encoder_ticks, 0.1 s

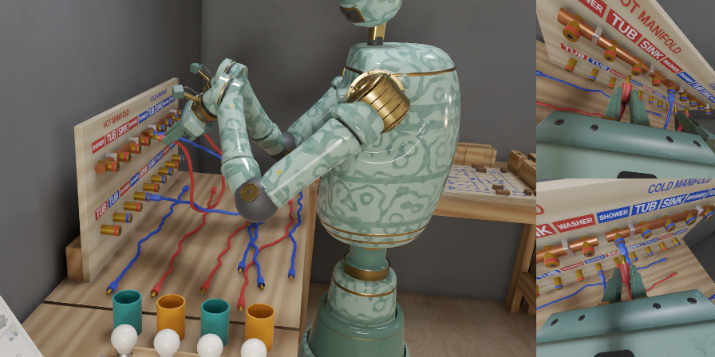R joints 43 -11 -31 106 33 -153 83, 535 -104 1128, 65 -33 -68, -22 -94 25, 15. L joints 49 18 -41 119 57 -114 104, 535 72 1122, 74 -24 -63, 5 -91 40, 15. Torso joints 394. Base. Camera 165 1324 1460, 9 -94 -32, -99 -11 6
2540,1919,1700,3258,2418,302,2994,15,2601,2256,1586,3407,2700,754,3229,15,394,0,0,2048

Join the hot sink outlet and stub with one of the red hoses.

2542,1933,1733,3269,2445,320,2974,0,2605,2252,1583,3399,2702,753,3226,0,394,0,0,2048
